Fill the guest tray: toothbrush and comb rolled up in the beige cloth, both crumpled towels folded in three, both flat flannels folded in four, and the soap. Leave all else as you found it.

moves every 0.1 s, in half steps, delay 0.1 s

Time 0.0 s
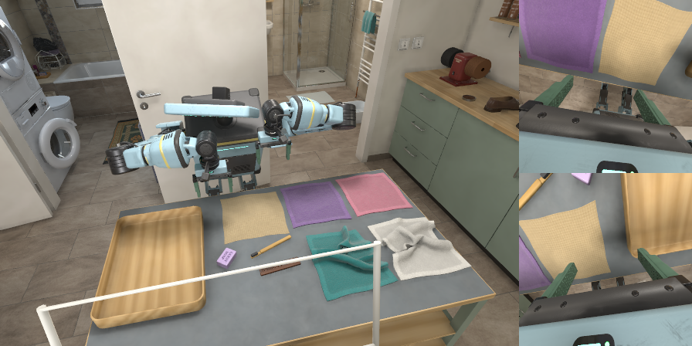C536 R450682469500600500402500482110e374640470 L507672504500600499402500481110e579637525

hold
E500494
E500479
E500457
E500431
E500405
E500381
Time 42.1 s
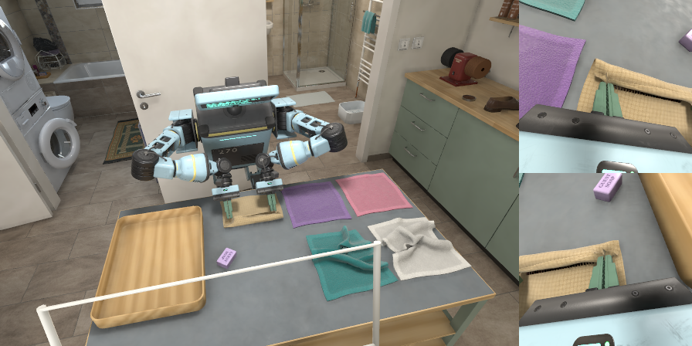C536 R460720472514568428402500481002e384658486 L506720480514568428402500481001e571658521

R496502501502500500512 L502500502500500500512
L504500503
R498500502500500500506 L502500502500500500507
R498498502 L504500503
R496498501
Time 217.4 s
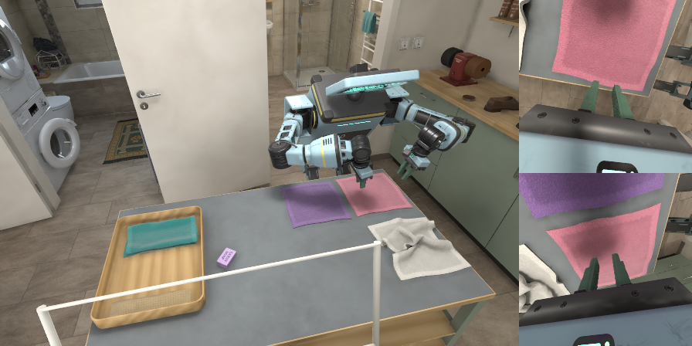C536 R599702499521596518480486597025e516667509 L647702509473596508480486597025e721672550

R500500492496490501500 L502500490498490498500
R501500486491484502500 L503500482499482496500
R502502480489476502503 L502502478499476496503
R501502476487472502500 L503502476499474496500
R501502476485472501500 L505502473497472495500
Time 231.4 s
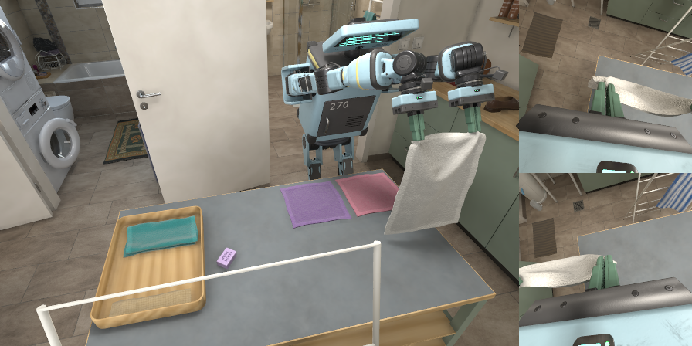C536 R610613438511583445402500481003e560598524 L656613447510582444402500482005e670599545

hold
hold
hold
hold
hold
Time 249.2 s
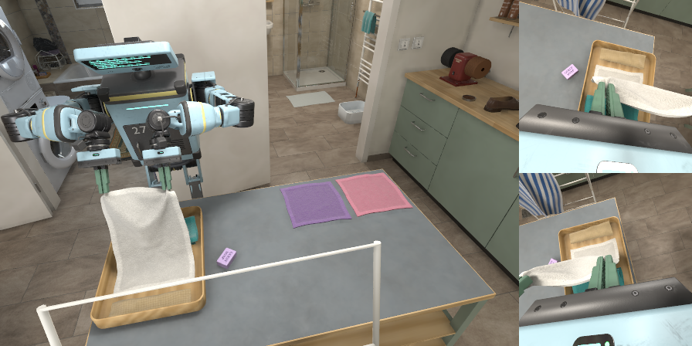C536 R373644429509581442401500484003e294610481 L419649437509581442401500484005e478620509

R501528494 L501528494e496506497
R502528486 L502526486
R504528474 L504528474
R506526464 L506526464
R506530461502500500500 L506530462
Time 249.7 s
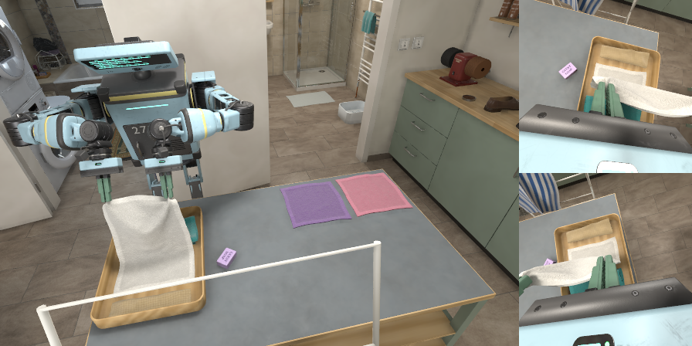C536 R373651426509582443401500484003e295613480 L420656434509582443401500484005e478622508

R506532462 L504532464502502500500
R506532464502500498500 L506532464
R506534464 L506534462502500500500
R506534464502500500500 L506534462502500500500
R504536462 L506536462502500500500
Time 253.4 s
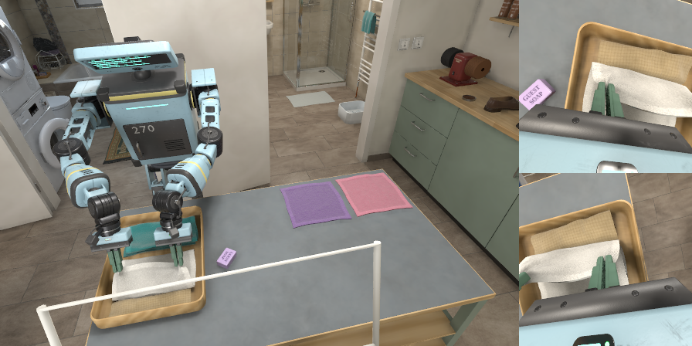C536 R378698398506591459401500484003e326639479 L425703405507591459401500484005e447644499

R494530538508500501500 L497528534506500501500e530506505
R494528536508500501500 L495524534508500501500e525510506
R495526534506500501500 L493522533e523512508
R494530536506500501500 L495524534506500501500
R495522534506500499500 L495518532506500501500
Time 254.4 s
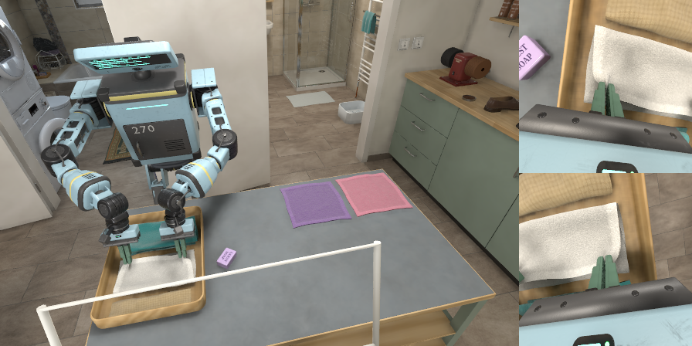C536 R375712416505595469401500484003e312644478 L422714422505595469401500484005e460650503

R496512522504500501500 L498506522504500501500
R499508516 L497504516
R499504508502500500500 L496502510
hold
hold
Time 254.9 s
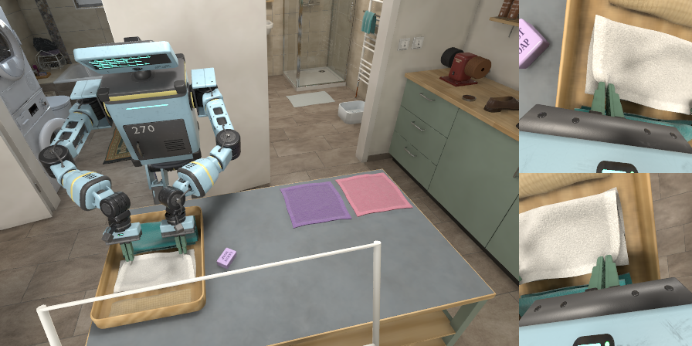C536 R375715420504596471401500484003e310645478 L421715427505596471401500484005e463651504

hold
R500506500 L502506500
R500512502 L502512502
R497516504 L501514504
R497516504 L499512504
hold
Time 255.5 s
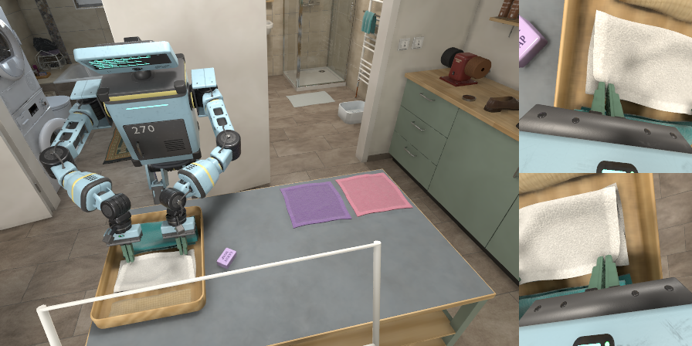C536 R374717421504596471401500484003e310647479 L422717427505596471401500484005e463652505

hold
hold
R498502500500500500510 L502502500500500500504
R496502499500500500512 L504502501500500500510
R496502499 L506502501
R496502499500500500507 L506500501500500500507
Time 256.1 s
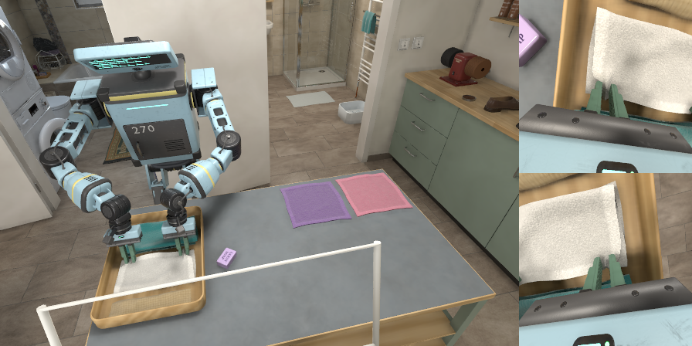C536 R374718421504596471401500484014e309647479 L422718427505596471401500484014e464653505

R494502499 L506500501
R494500499500500500507 L506500501500500500507
R492500499 L506500501
R492500499500500500507 L508500501500500500507
R492500499 L508502501e508494501
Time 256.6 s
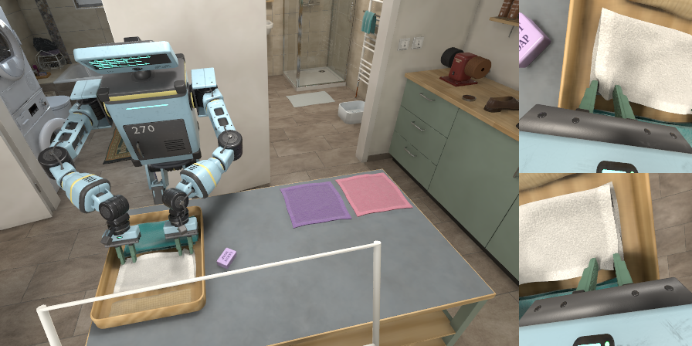C536 R372718421505596471401500484029e308647479 L424718428505596471401500484028e465653505

R492500499 L508502501
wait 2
R500500500
hold
L502498500
R498492500 L502490500
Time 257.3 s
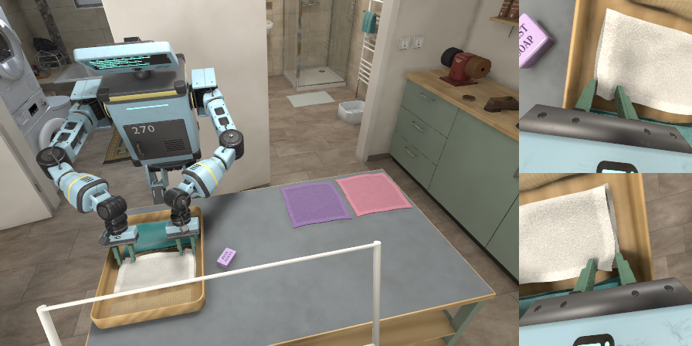C536 R371718421505596471401500484036e307647479 L425719428505596471401500484036e466652506

R498480502 L502480502
R497466504502500500500 L501466504502500500500
R499458506504500501500 L501458506504502501500
R499454508506502501500 L498454510506502501500
R496458512506500501500 L500458512506500501500
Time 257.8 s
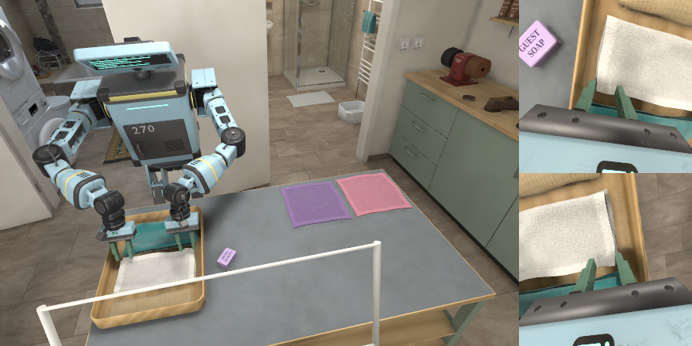C536 R370712421504596472401500484036e305644478 L425712429505596472401500484035e468649506

R496464510504500501500 L498466510506498501500
R499476508504500501500 L499476508
R499488504 L499488504502500500500
hold
L500500500
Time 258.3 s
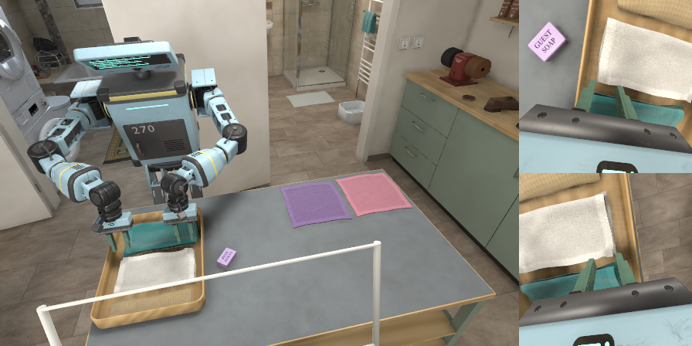C536 R369704424504597476401500484036e303639478 L425704431504597476401500484035e470645506

hold
hold
B500501500
B500502500
B500504500
B499507500
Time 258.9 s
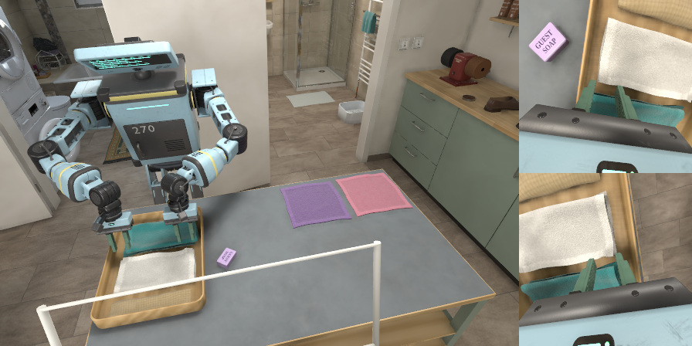C536 R370704424504597476401500484036e304639478 L426704431504597476401500484035e470645506

B499509500
B499510500
R502500500 B499512500
B499514500
B498515500
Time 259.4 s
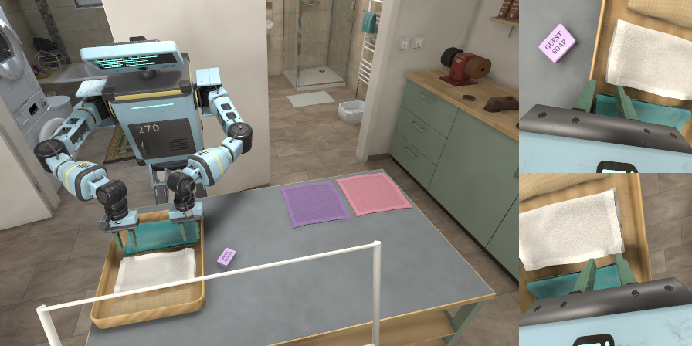C536 R375704425504597476401500484036e308639479 L431704433504597476401500484035e475645507

B498516500
B498519500
B498521500
B498522500
B498523500
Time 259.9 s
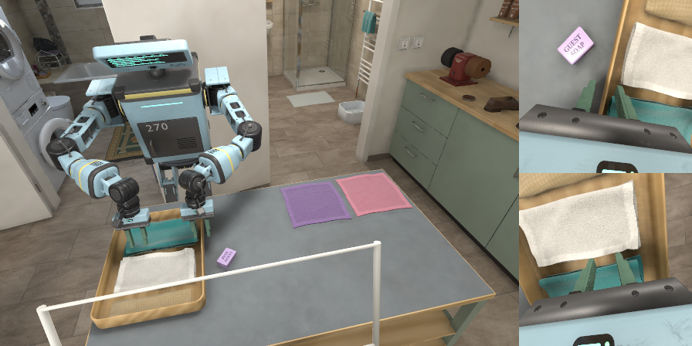C536 R385704428504597476401500484036e318640481 L441704435504597476401500484035e484645509

B498525500
B497526500
B497528500
B497529500
B497530500
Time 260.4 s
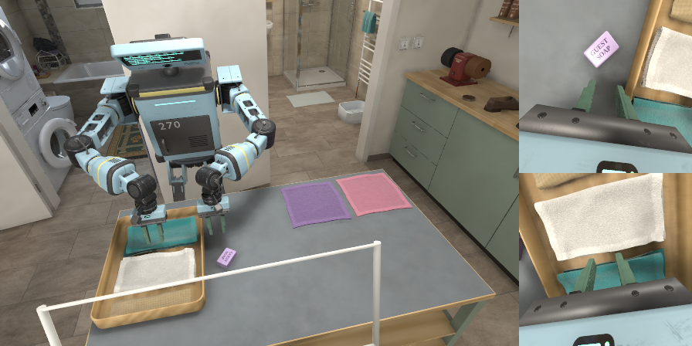C536 R399704431504597476401500484036e331640485 L455704439504597476401500484035e498645513

B497532500
B497533500
B497534500
B497535500
B497536500
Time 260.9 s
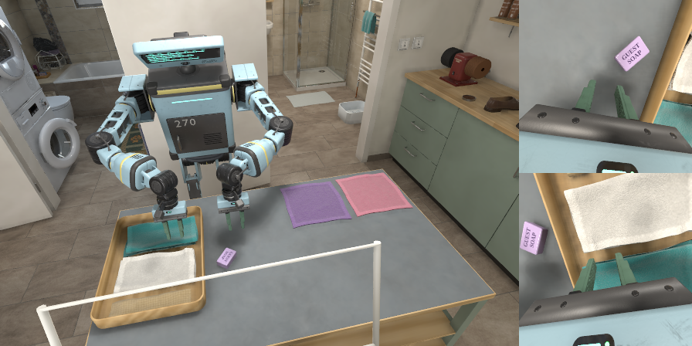C536 R416704436504597476401500484036e348640489 L472704444504597476401500484035e515645517

B496537500
B496537500
B496537500
B496539500
B496539500
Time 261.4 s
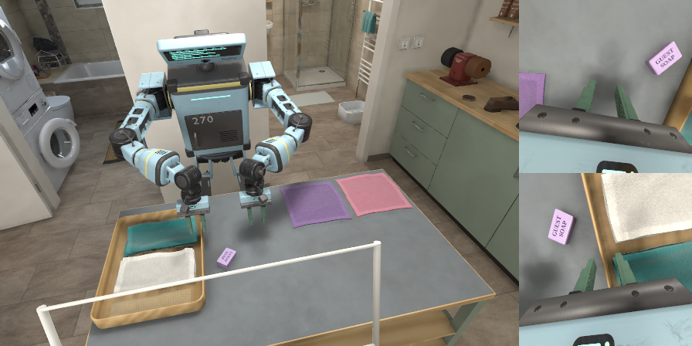C536 R436704441504597476401500484036e368640495 L492704449504597476401500484035e534645522

B497540500
B497540500
B496541499
B496540499
B496540500
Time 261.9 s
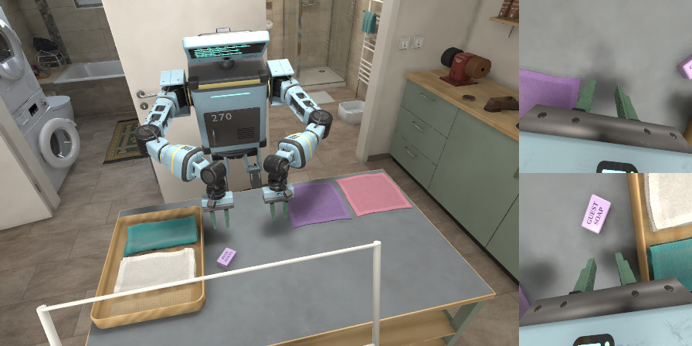C536 R457704446504597476401500484036e389640500 L513704454504597476401500484035e556645528

B496541500
B496541500
B496541500
B496540500
B496540500
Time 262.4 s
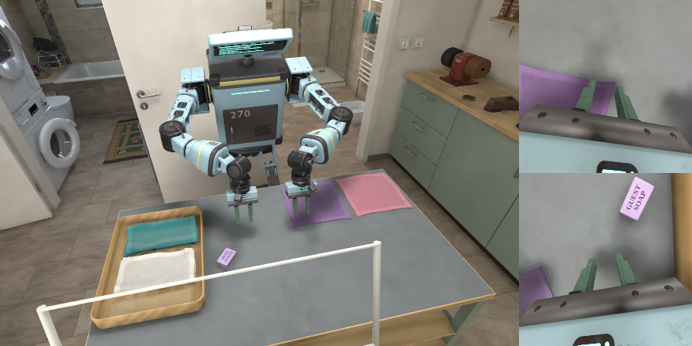C536 R479704452504597476401500484036e411640506 L535704460504597476401500484035e577645533

B496539500
B496539500
B496539500
B496538500
B496538500
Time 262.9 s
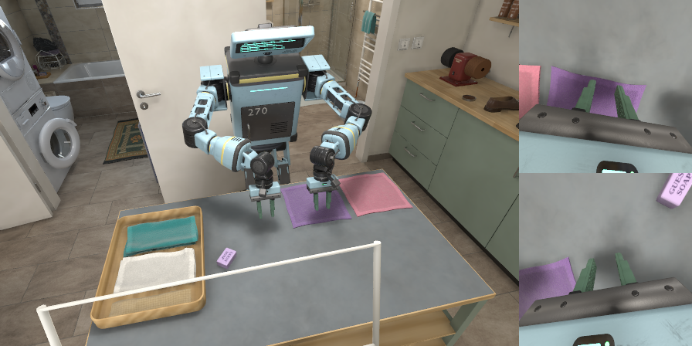C536 R500704458504597476401500484036e432640511 L555704465504597476401500484035e598645539

B497537500
B497536500
B497535500
B497533500
B497532500
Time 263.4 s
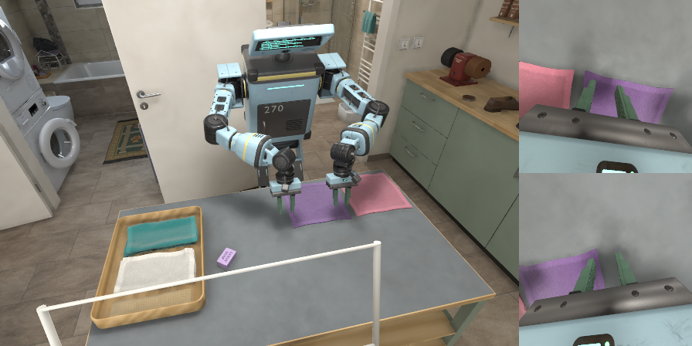C536 R519704463504597476401500484036e451640516 L575704470504597476401500484035e618645544

B497532500
B497531500
B497529500
B497527500
B497526500
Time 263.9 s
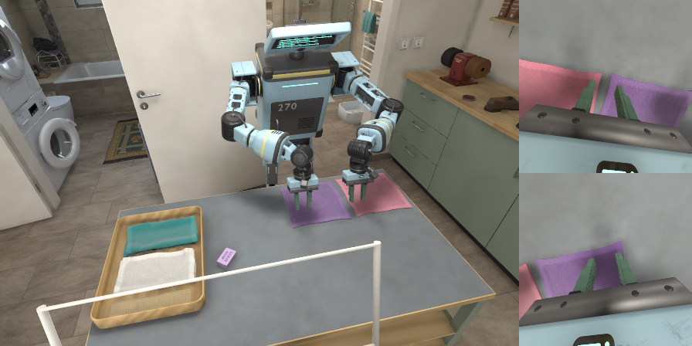C536 R534704466504597476401500484036e468640521 L590704474504597476401500484035e634645548

B497525500
B498524500
B498522500
B498520500
B498518500
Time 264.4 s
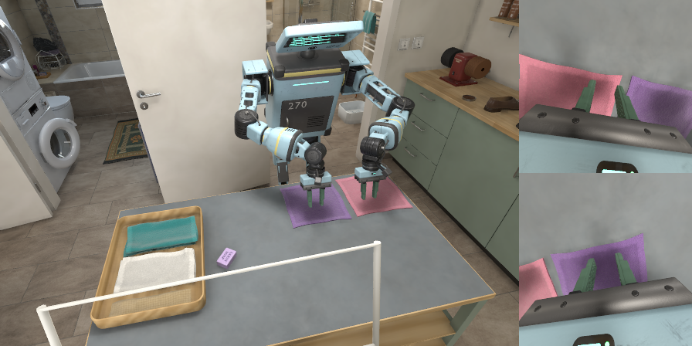C536 R547704470504597476401500484036e481640524 L603704478504597476401500484035e647645552

B499517500
B499515500
B499514500
B499512500
B499510500
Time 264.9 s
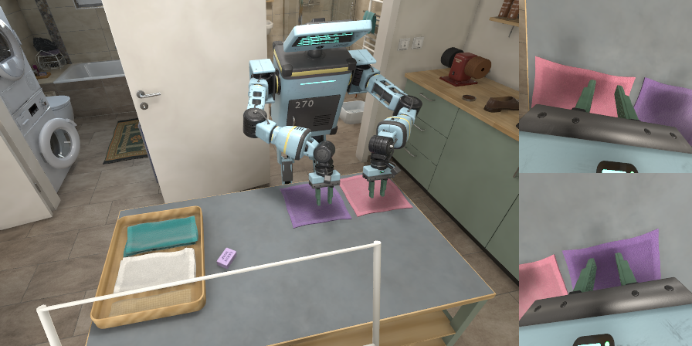C536 R556704472504597476401500484036e489640526 L612704480504597476401500484035e656645554

B499508500
B499506500
B499504500
hold
B500501500
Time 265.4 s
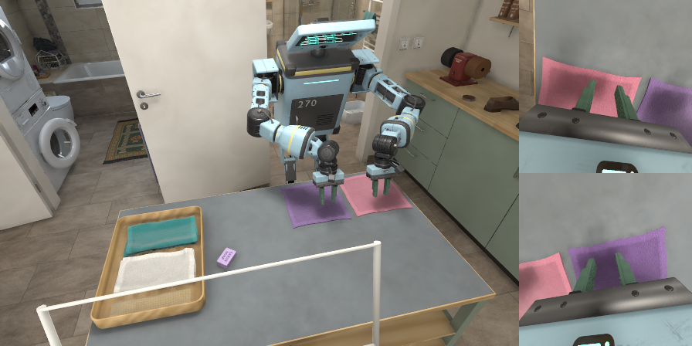C536 R560704473504597476401500484036e493640527 L615704481504597476401500484035e660645555

hold
hold
hold
hold
R495500503502506498500 L493500503500506500500
R489500504503512496500 L489500506500512500500
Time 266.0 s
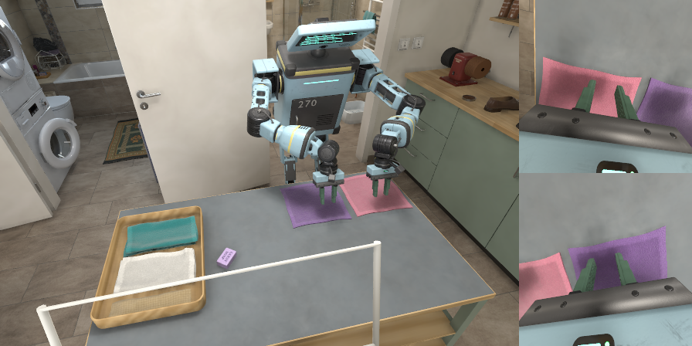C536 R560704473504597476401500484036e494640528 L615704481504597476401500484035e660645555

R483502507505518495500 L482500509502520500500
R476502510508524491500 L476502510502526500500
R474502512510530489500 L469502513502530500500
R471502514510532489500 L469502515502532500500
R473502514510532489500 L469502515502534500500
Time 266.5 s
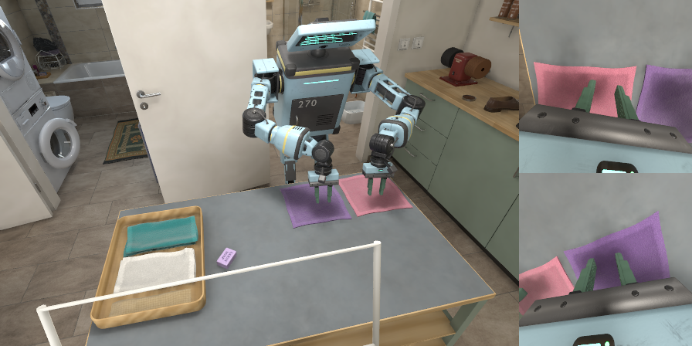C536 R555704475506598481400506503036e488640528 L610704484499597477400500504035e660646555

R471504514509532491500 L469502515504534501500
R473504514509532491500 L469502513504534501500
R473504514510530489500 L471504514502534500500
R473504514510530489500 L473506514502534500500
R474504512510532489500 L473504516502534500500e492496497
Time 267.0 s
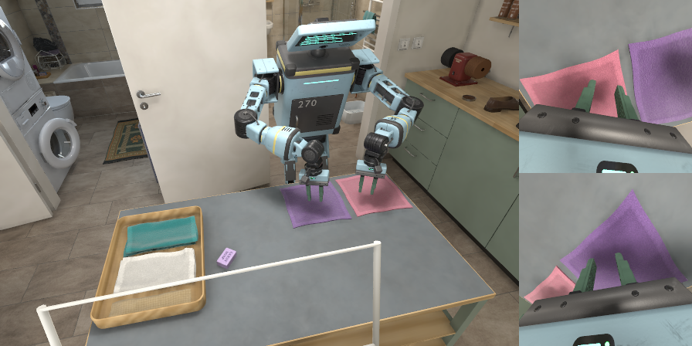C536 R548705479510599487407514533036e480642531 L602705488492598481406499535035e658647555

R476506512510532489500 L473504514502534500500
R476506512512532490503 L473504514502534500503
R476508512511532492500 L473508514502532502500
R476506512511532492500 L473506514500532502500
R476508512511530492500 L473508514497532504500
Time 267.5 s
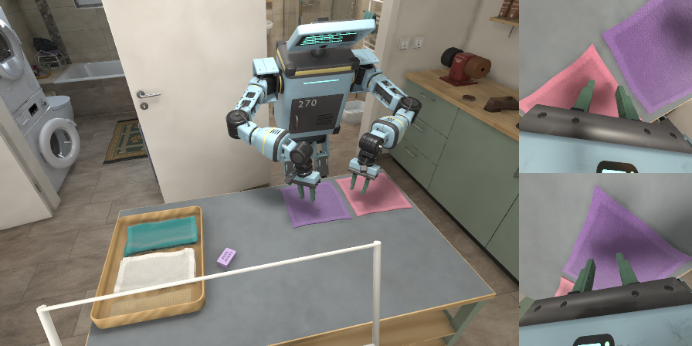C536 R541706483516598493423517561039e471644534 L594706491486598486422498563038e656647554

R475510514513530494500 L473510514497532504500
R475512514513532494500 L476514512497532506500
R476514512513532494500 L474514512497532506500
R478518513513532494500 L476516512495532505500
R478518513513530494500 L476518512495532505500
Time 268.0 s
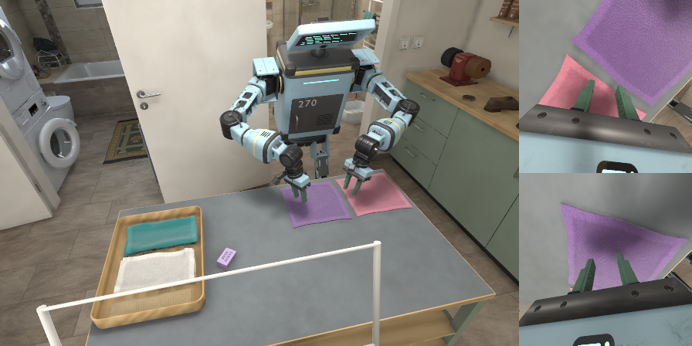C536 R534709486522598499446513583039e465647538 L587709495479597489445498584038e655650554

R478520513513530494500 L478520513497532506500
R478520513513530494500 L476520510497530504500e490508498
R480520511511530494500 L478520511497528504500e490506498
R482518511511528494500 L482518509497528504500
R484516510509520495500 L486514510497522504500
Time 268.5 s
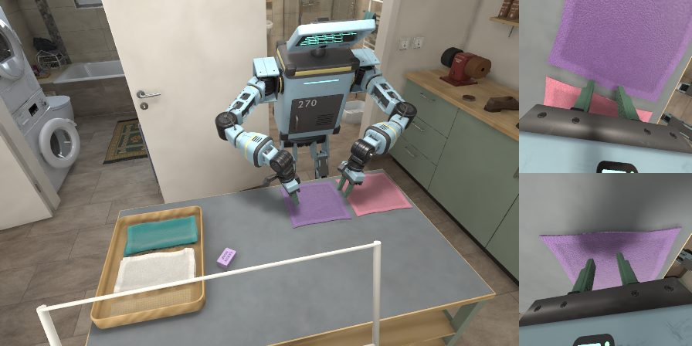C536 R528714490528596504472504596039e459650541 L581715498472596493472499596038e652653554

R491512507507514497500 L489512506497514504500
R495506503 L496506501498508502500
hold
L500500500
hold
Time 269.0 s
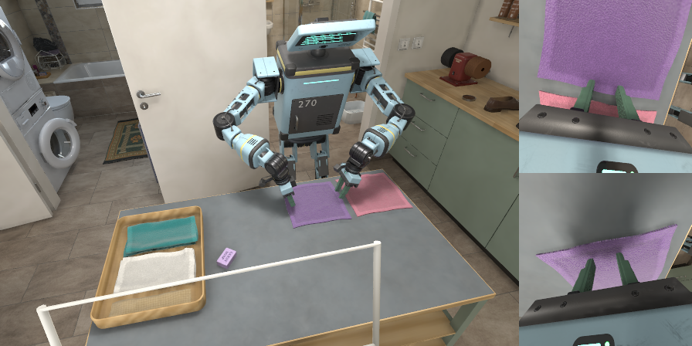C536 R526717491531595505484500599039e457651543 L579717499469595495484500599038e651655555

hold
R498506500 L498506500
R496512499 L498512498
R496516499 L498516498
R496514499 L496514497
R496514501 L496514497
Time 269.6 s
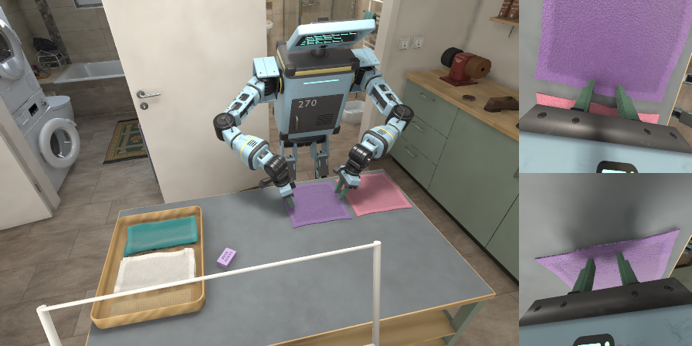C536 R525719491530595505484500599039e457652544 L578720499469595495484500599038e650656555

R494514501 L496512497
L496508499
hold
hold
hold
R502502500 L500502500
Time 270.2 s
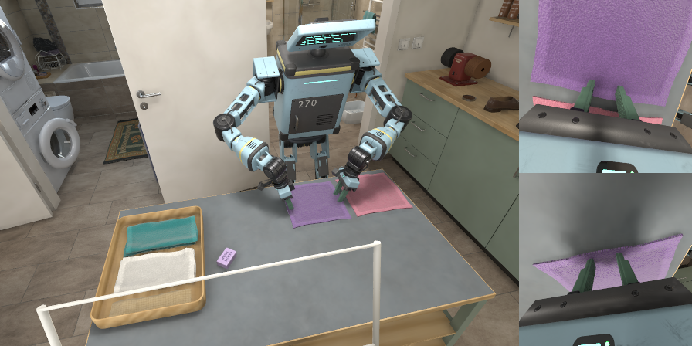C536 R524722491531595505484500599039e457653544 L577722499469595495484500599038e649658555

R502504500 L500504500
R502508500 L498506500
R502508500 L498508500
R502508500 L498510500
hold
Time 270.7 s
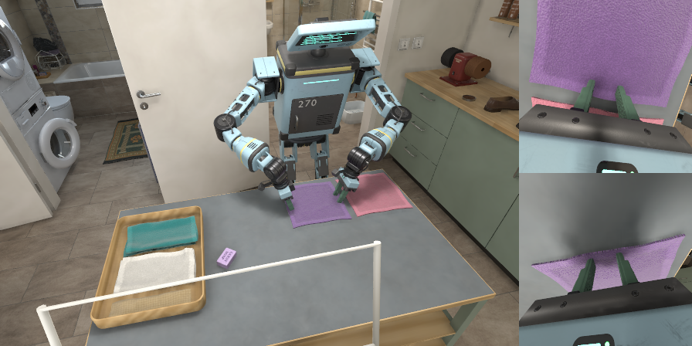C536 R525722491530595505484500599039e457653544 L577722499469595495484500599038e649658555

R502506500500500500497 L498508500500500500497
R502508500
L498508500
R502506500
R502506500502500500497 L498506500502498500496
R502506500502500500497
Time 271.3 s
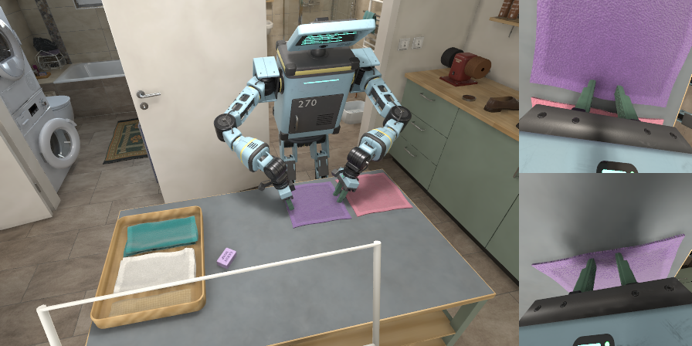C536 R525722491530595505484500599036e457654544 L577723499470595495484501599036e648658555

R500506500500500500497 L500506500500500500500
L500506500
R500506500500500500497 L500508500500500500496
hold
hold
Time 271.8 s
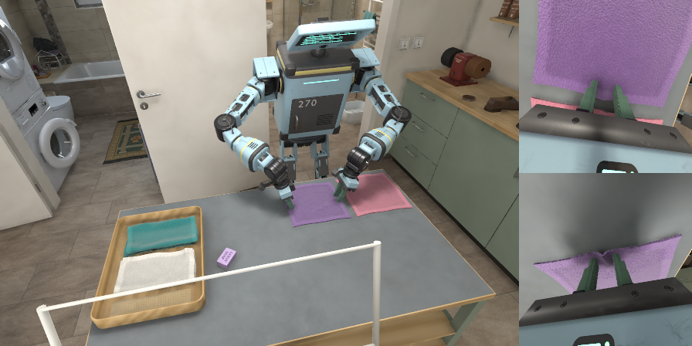C536 R525722491530595505484500599028e457654544 L577723499469595495484500599028e648658555

hold
R500508500500500500497 L500508500500500500496
hold
R500508500502500500497
L500508498500500500497
R500508500500500500497 L500508498500500500496
